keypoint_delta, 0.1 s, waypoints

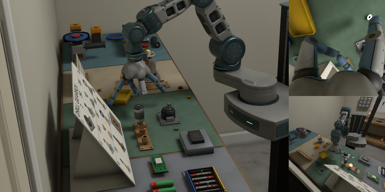R -72 776 1692, -1 100 0, 41 0 -91, 5, tips 0 -12 127, 113 0 147, 0 12 127, -113 0 147. Base. Camera 838, -2 41 91, 100 6 0

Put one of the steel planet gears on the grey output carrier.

R536481532502500495504500507t500502498i493500505m500496497r507500505 B500500500
